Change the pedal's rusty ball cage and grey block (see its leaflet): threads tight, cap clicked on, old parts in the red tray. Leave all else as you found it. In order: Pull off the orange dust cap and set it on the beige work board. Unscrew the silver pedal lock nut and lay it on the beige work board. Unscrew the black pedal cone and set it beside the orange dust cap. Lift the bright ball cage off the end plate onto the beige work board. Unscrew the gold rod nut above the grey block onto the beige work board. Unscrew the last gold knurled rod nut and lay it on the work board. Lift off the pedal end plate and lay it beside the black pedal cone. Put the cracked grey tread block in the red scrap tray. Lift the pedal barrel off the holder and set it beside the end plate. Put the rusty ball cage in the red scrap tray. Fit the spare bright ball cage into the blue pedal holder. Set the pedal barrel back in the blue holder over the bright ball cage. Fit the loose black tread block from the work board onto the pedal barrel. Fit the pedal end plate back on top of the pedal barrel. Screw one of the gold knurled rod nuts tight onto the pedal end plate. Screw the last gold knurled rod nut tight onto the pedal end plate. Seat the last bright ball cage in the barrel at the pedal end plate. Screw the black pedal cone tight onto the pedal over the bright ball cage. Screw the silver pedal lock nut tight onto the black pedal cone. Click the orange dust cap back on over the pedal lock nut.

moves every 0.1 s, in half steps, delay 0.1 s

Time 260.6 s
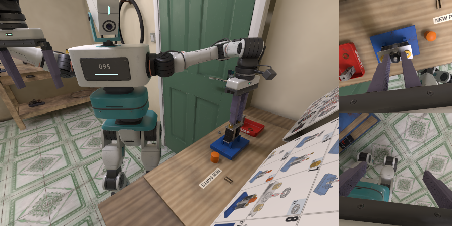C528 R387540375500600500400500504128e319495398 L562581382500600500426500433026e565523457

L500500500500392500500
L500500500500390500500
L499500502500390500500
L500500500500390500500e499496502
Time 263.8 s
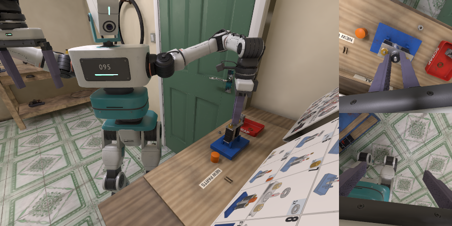C528 R387540375500600500400500504128e319495398 L562581382500600500549500587020e562513457

L500500500500610500500
L500500500500610500500
L500500500500612500500
L500500500500612500500
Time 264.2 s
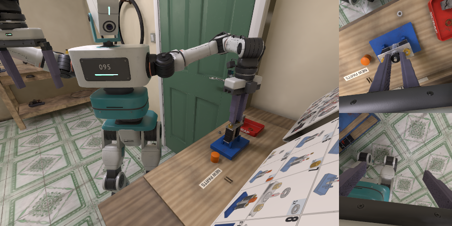C528 R387540375500600500400500504128e319495398 L562581382500600500598500522020e563516457

L500500500500610500500e504516501
L500500500500610500500
L500500500500610500500
L500500500500610500500
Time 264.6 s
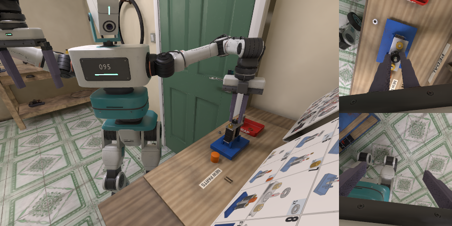C528 R387540375500600500400500504128e319495398 L562581382500600500582500443020e564519457

L500500500500610500500
L500500500500612500500e503512500
L500500500500612500500
L500500500500610500500
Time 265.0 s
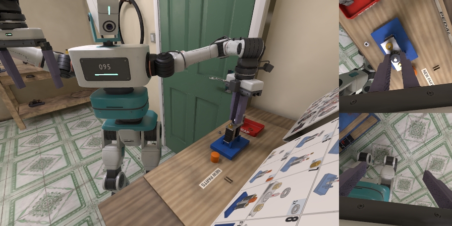C528 R387540375500600500400500504128e319495398 L562581382500600500512500401020e564521457

L500500500500610500500
L500498500500610500500e503514500
L500498500500610500500
L500498500500602500510
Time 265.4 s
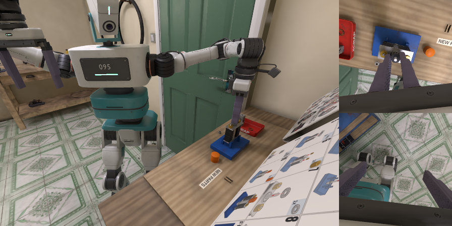C528 R387540375500600500400500504128e319495398 L562581382500600500435500424020e565523457

L500500500500562500507
L500500500500518500500
hold
hold
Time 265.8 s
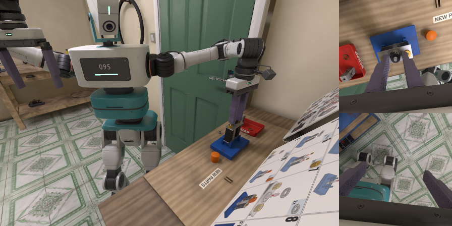C528 R387540375500600500400500504128e319495398 L562581382500600500417500444027e565523457

hold
hold
L500500500500454500500
L500500500500408500500
L500500500500390500500e499494502
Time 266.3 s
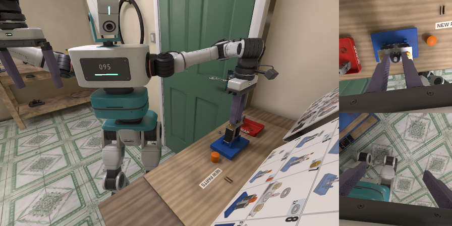C528 R387540375500600500400500504128e319495398 L562581382500600500441500420027e565522457

L500500500500388500500
L500500500500390500500
L500500500500390500500
L500500500500390500500e499496502
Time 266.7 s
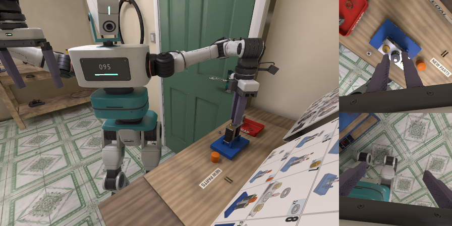C528 R387540375500600500400500504128e319495398 L562581382500600500520500402027e564520457

L500500500500390500500
L500500500500390500500
L500500500500390500500
L500500500500390500500
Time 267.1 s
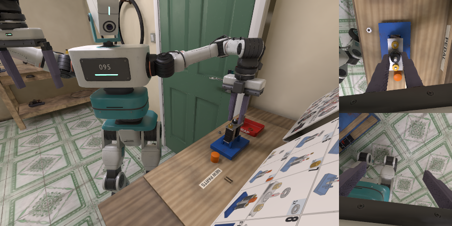C528 R387540375500600500400500504128e319495398 L562581382500600500586500449027e564518457

L500500500500388500500e499494502
L500500500500388500500
L498500499499390502500
L500500500499390502500
